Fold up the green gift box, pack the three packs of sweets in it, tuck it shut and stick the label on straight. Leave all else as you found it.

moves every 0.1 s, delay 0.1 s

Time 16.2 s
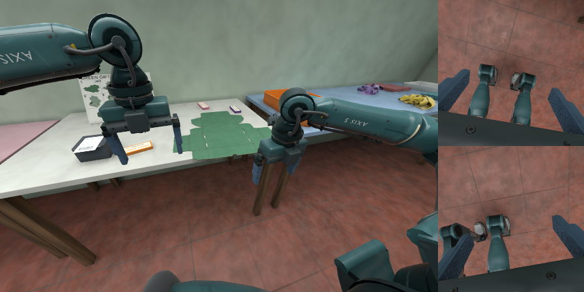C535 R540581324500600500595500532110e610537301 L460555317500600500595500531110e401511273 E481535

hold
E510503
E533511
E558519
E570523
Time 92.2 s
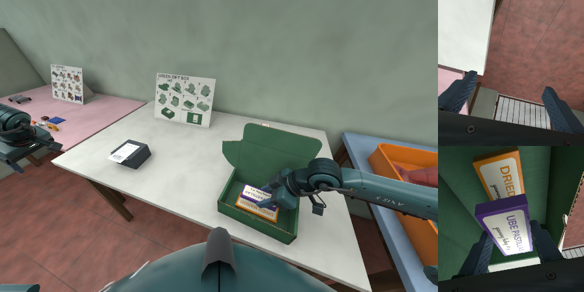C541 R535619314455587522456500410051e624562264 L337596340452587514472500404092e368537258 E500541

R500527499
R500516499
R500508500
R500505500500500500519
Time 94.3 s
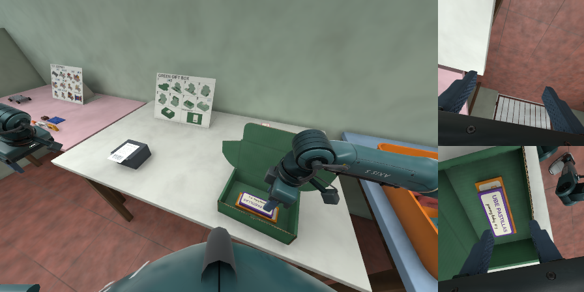C541 R536601304487599506456500410050e615556281 L337596340452586514472500404092e368537258 E500541

R500500500
B500501496
B500502490
B500504483
B500506476
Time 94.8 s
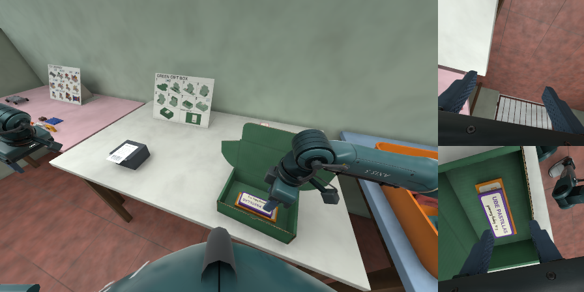C541 R536601304487599506456500410050e615556280 L337596340452587514472500404092e368537259 E500541

B500508469
B500509462
B500510456
B500511450
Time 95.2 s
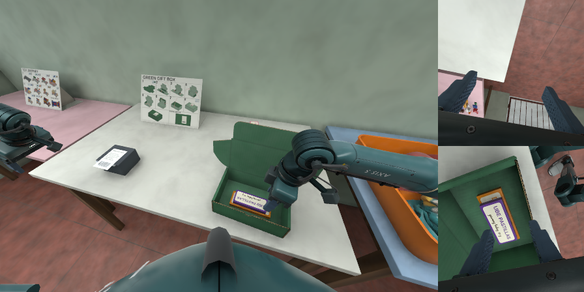C541 R536601304487599506456500410050e616556279 L337596340452587514472500404092e368537260 E500541

B500513445
B500515439
B500516435
B501516431
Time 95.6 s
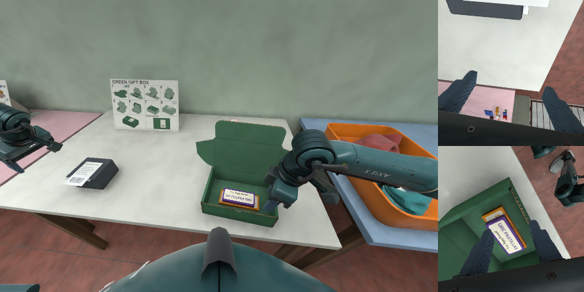C541 R536601304487599506456500410050e616556278 L337596340452587514472500404092e368537261 E500541

B501517427
B501518424
B500518421
B501519419
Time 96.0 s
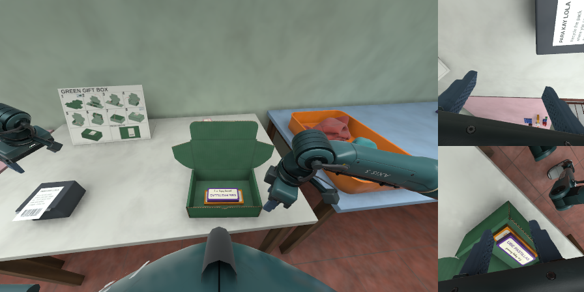C541 R536601304487599506456500410050e616556277 L337596340452587514472500404092e368537262 E500541

B501519417
B501519417
B501519417
B501520418
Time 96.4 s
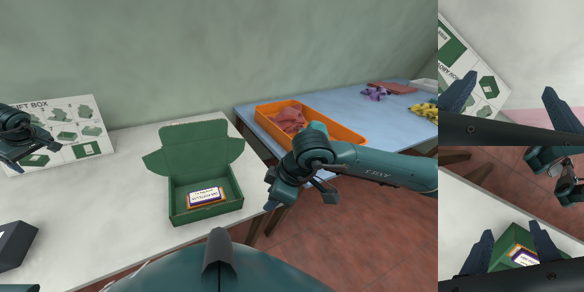C541 R536601304487599506456500410050e616556277 L337596340452587514472500404092e368537262 E500541

B500520418
B500519420
B501518422
B501517424
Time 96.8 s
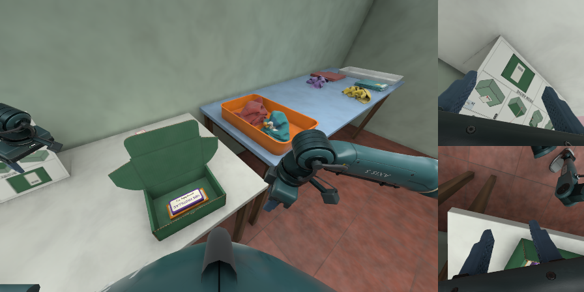C541 R536601304487599506456500410050e616556278 L337596340452587514472500404092e368537262 E500541

B501516429
B500516432
B500515437
B500514441
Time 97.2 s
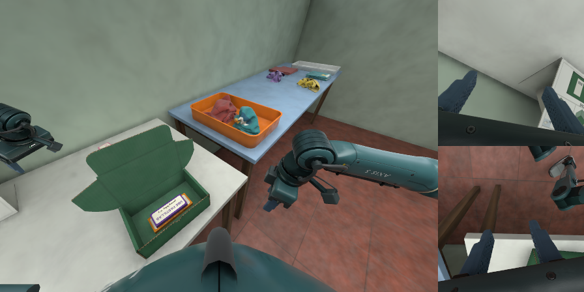C541 R536601304487599506456500410050e616556278 L337596340452587514472500404092e368537261 E500541

B500513447
B500511453
B500509459
B500508465
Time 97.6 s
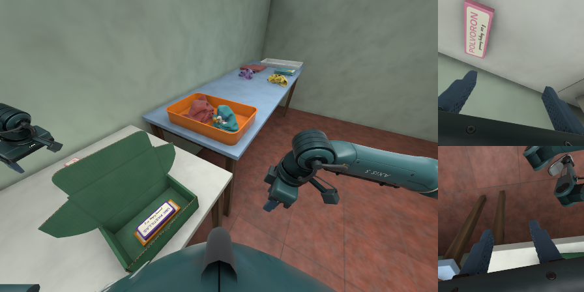C541 R536601304487599506456500410050e616556279 L337596340452587514472500404092e368537260 E500541

B500507472
B500505479
B500503485
B500502493
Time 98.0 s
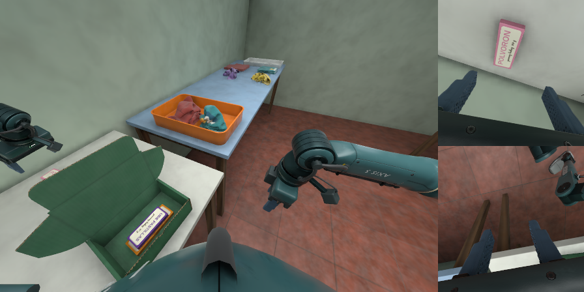C541 R536601304487599506456500410050e615556280 L337596340452587514472500404092e368537259 E500541

hold
hold
hold
hold
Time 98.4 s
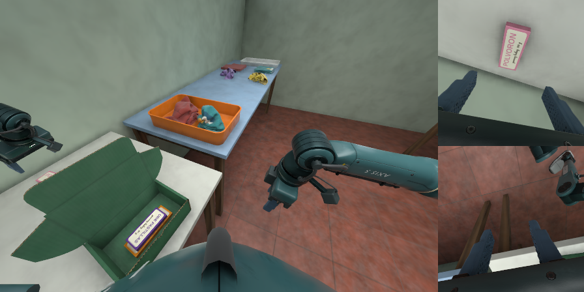C541 R536601304487599506456500410050e615556281 L337596340452587514472500404092e368537258 E500541

hold
L498504500
L489524502
L480545505
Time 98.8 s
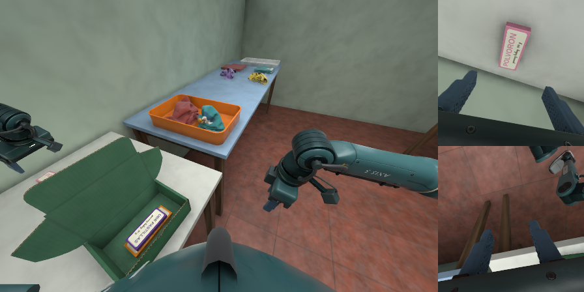C541 R536601304487599506456500410050e615556281 L336597340452586514472500404092e368538259 E500541

L477553505
L480548504
L488530502
L496510501
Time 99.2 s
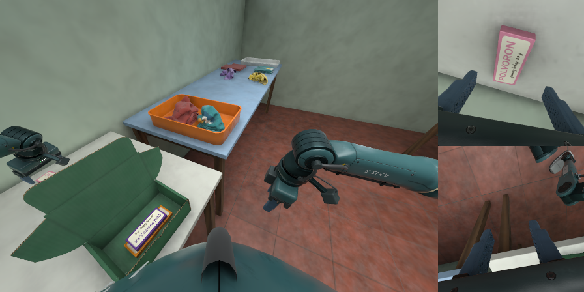C541 R536601304487599506456500410050e615556281 L327618342452587513472499404092e371544267 E500541

hold
hold
L495520502
L491538503500500500494
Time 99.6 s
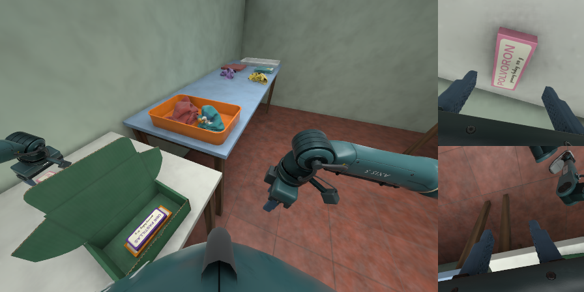C541 R536601304487599506456500410050e615556281 L326619342452586514472500404092e372545268 E500541

L492536503
L495522502500500500487
L498512501
L499506501
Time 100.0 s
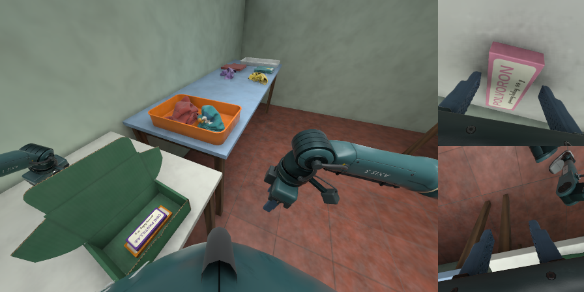C541 R536601304487599506456500410050e615556281 L323633343452587514472499404076e376551274 E500541

hold
hold
L500501500500501500486
hold
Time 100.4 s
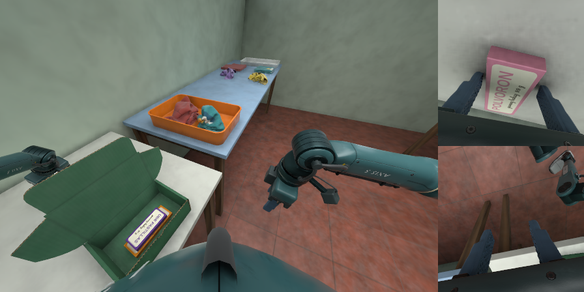C541 R536601304487599506456500410050e615556281 L323634343452586514471499404072e376552274 E500541

hold
hold
L500500501501500500485
hold
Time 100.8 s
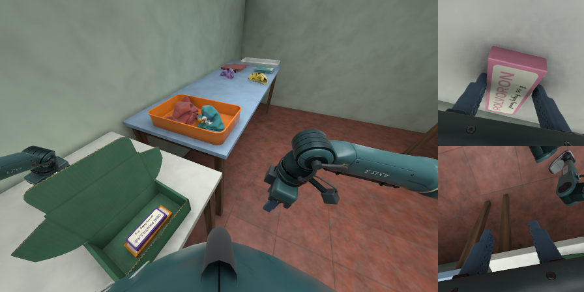C541 R536601304487599506456500410050e615556281 L323634343452586514471499404058e376552274 E500541

hold
hold
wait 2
L500491500
L501480499
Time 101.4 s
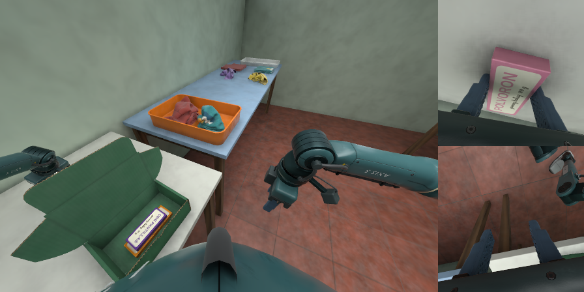C541 R536601304487599506456500410050e615556281 L323633343452586514471500404055e375551273 E500541

L509469493
L519464486
L526462481
L529462479
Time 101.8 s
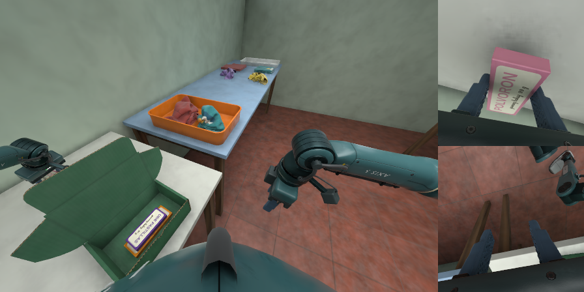C541 R536601304487599506456500410050e615556281 L329620339452586515471500404055e369543261 E500541

L529461479
L529461478
L529461479
L527463481499500500500
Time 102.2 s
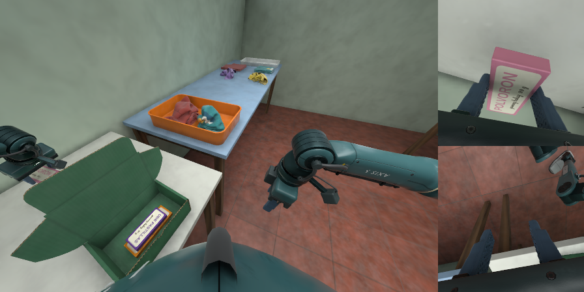C541 R536601304487599506456500410050e615556281 L341603330452586515471501404055e365540247 E500541

L517477488
hold
hold
L500500500
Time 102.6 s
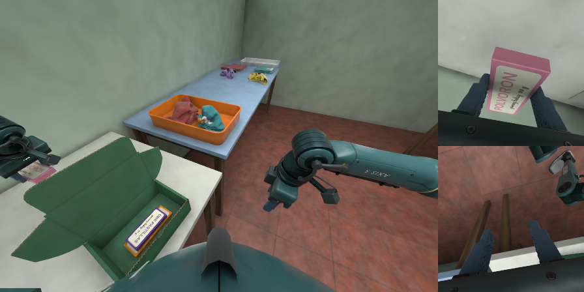C541 R536601304487599506456500410050e615556281 L347595326452586514471500404055e364539244 E500541

hold
B500499505
B500496513
B500493522
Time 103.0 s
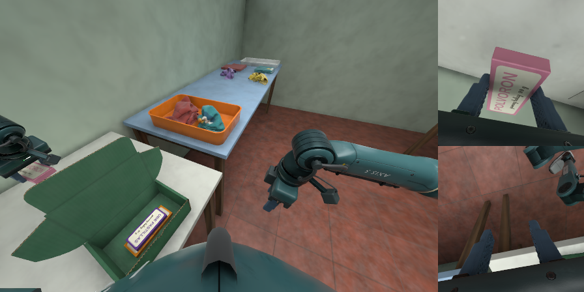C541 R536601304487599506456500410050e615556282 L347595326452587514471500404055e365539243 E500541

B500491531
B499488540
B499486548
B500484556
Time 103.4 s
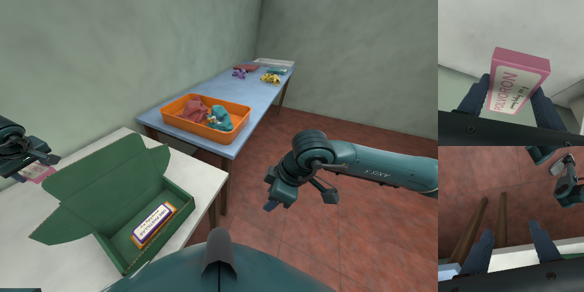C541 R536601304487599506456500410050e615556283 L347595326452587514471500404055e365539241 E500541

B500482562
B500480568
B500479572
B500478576
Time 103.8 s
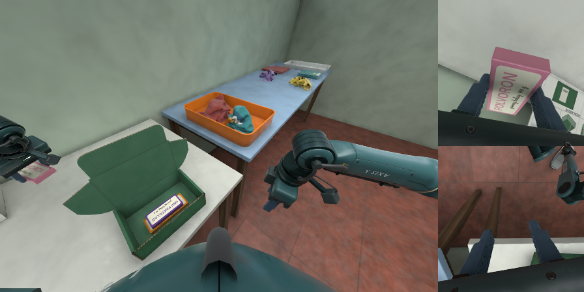C541 R536601304487599506456500410050e614556284 L347595326452587514471500404055e365539240 E500541

B500477578
B501477580
B501477580
B500477580
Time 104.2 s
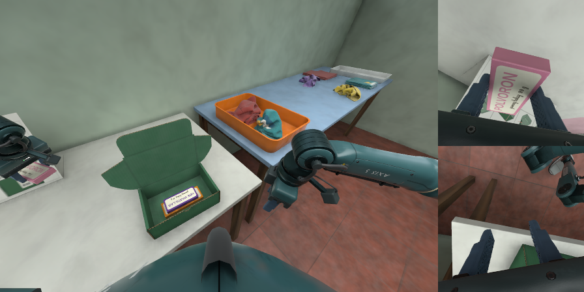C541 R536601304487599506456500410050e614556285 L347595326452587514471500404055e365539240 E500541

B500477579
B500478577
B500479572
B500480567
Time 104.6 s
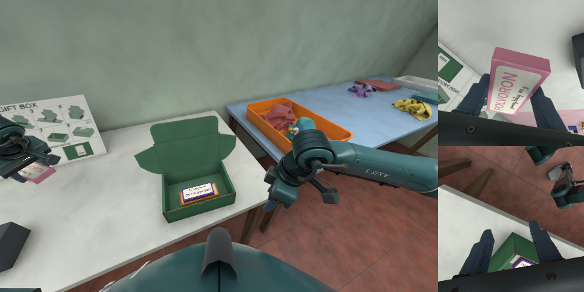C541 R536601304487599506456500410050e614556284 L347595326452587514471500404055e365539240 E500541

B500482562
B500484556
B500486548
B500488540
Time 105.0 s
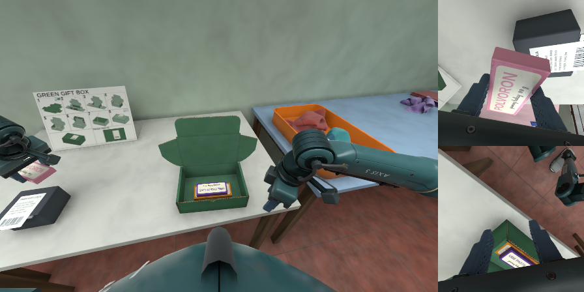C541 R536601304487599506456500410050e615556283 L347595326452587514471500404055e365539242 E500541

B499491532
B499493523
B500496514
hold
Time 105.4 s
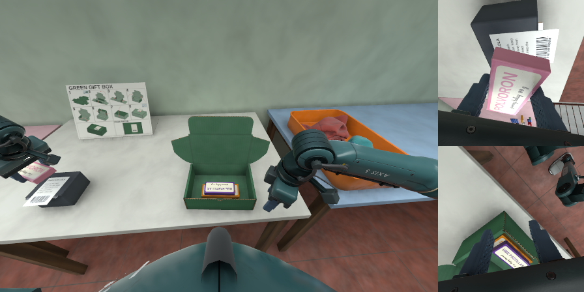C541 R536601304487599506456500410050e615556282 L347595326452587515471500404055e365539244 E500541

hold
hold
hold
hold
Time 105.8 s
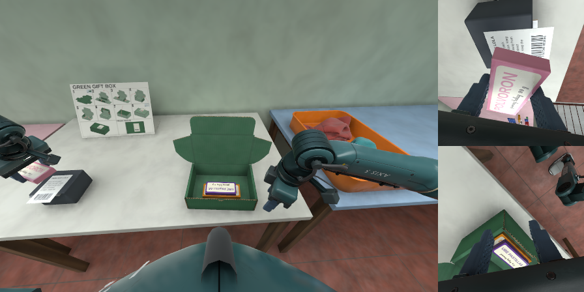C541 R536601304487599506456500410050e615556281 L347595326452587514471500404055e364539244 E500541

R503494504501486499492 L523502507500513500500
R506488508501472498485 L547504513499527501500
R507486510501468498500 L556504512499532501500
R507486510501468498487 L557505510500532500500
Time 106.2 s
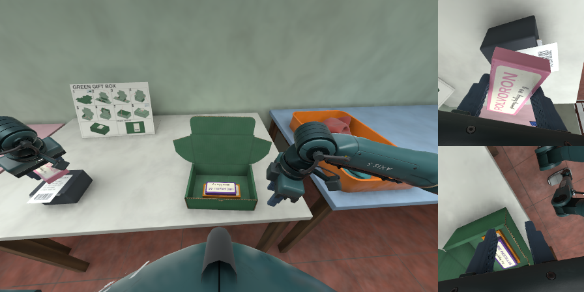C541 R538597306488599503487502401035e615553281 L363596330458586528442498418055e364540243 E500541

R507485509502467497500 L557505507500532499500
R507486509502467497492 L558504505499532500500
R508486510501468497500 L558504502499532500500
R507486511501468498492 L559505500499532499500
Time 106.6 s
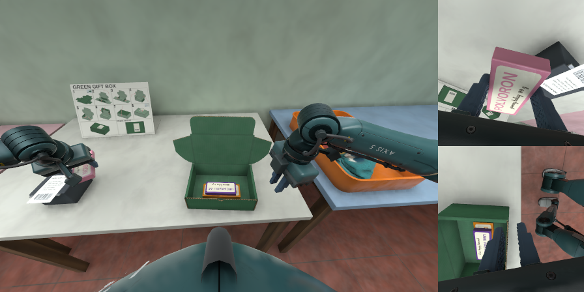C541 R541591311491600500536503407018e615550283 L389599332476587543411498455055e364540244 E500541

R507486510502467498500 L559505497499532499500
R507486510502467497496 L558504496500531500500
R507486510501467497500 L559503495500532499500e503498515
R507486510501467498495 L559503495500532499500e503497520
